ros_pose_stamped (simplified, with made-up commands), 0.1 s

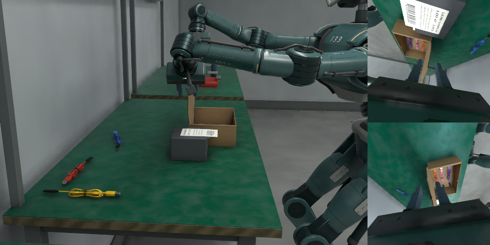R 594 -169 244, 1 34 -94, -100 1 -1, 34. L 599 223 204, 0 -71 -70, 100 0 0, 34. Base. Camera 520 1418 441, 7 -96 -27, -100 -8 0
right_pose: {position: {x: 0.5943, y: -0.1690, z: 0.2439}, orientation: {x: -0.693, y: 0.700, z: 0.118, w: 0.124}}
right_gripper: {position: 0.0338}
left_pose: {position: {x: 0.5994, y: 0.2228, z: 0.2039}, orientation: {x: 0.651, y: 0.652, z: -0.275, w: 0.272}}
left_gripper: {position: 0.0338}
base: {forward: 0.0000, left: 0.0000, turn_left: 0.000}

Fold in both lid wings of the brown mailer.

right_pose: {position: {x: 0.5941, y: -0.1628, z: 0.2298}, orientation: {x: -0.690, y: 0.703, z: 0.117, w: 0.124}}
left_pose: {position: {x: 0.5991, y: 0.2117, z: 0.1940}, orientation: {x: 0.651, y: 0.653, z: -0.275, w: 0.272}}
